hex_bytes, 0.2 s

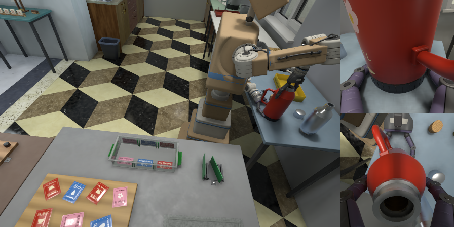R 711 596 794, 1 100 0, 93 -1 37, 99, tips 0 -60 146, 0 56 147. L 706 760 804, 35 19 -92, -94 0 -35, 100, tips 0 59 147, 0 -57 147. Base. Camera 1552, 4 71 71, 100 -6 0

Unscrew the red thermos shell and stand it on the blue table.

80080080080580660255180080080080080080080080080080080080054E8007C27E180081A7E0800800800
